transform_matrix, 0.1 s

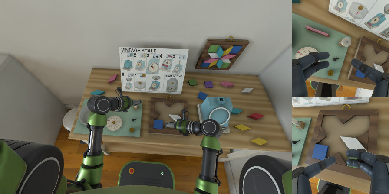R 389 -136 878, 48 24 -84, 25 -96 -13, 22, tips 0 -19 126, 12 21 128, -12 21 128. L 441 121 941, 37 -10 -93, 25 -95 20, 48, tips 0 33 130, 12 -32 131, -12 -32 131. Base. Camera 99 5 1621, 51 4 -86, 7 -100 0
right matrix: 0.841 0.251 0.479 0.389 0.147 -0.959 0.243 -0.136 0.520 -0.134 -0.843 0.878; gripper: 0.022; thumb: 0.000 -0.019 0.126; index: 0.012 0.021 0.128; middle: -0.012 0.021 0.128
left matrix: 0.898 0.245 0.365 0.441 0.301 -0.948 -0.103 0.121 0.321 0.202 -0.925 0.941; gripper: 0.048; thumb: 0.000 0.033 0.130; index: 0.012 -0.032 0.131; middle: -0.012 -0.032 0.131
base: 0.000 0.000 0.000

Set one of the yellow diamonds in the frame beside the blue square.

right matrix: 0.891 0.033 0.452 0.408 -0.055 -0.982 0.181 -0.178 0.450 -0.187 -0.873 0.887; gripper: 0.033; thumb: 0.000 -0.025 0.129; index: 0.012 0.024 0.130; middle: -0.012 0.024 0.130
left matrix: 0.896 0.246 0.370 0.442 0.302 -0.948 -0.101 0.123 0.326 0.202 -0.924 0.942
